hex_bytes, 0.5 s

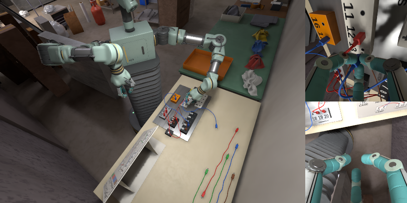R -198 545 475, 0 100 0, -96 0 -26, 23, tips 0 -19 146, 17 9 147, -17 10 147. L 174 865 612, -51 86 4, 85 52 -6, 9, tips 0 15 147, 11 0 143, -12 0 143. Base. Camera 947, -8 80 59, 99 10 0

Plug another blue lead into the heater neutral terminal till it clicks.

800800800800800800D7280080080080080080080080080080D82B8448BF7B282EFFF800800800800800800800800800800800800
